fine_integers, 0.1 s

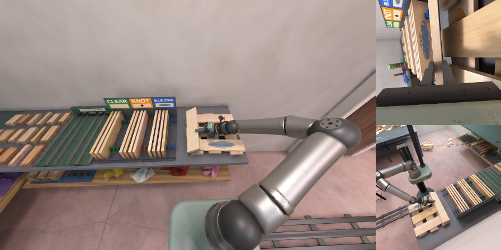R 518 68 107, 28 82 -50, 0 -52 -85, 15. Base. Camera 11 147 739, 67 -2 -74, -3 -100 0
51846,6769,10659,-21032,1665,-2966,1544,0,0,0

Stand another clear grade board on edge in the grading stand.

51783,7876,13404,-22582,1353,-3173,2,0,23,1
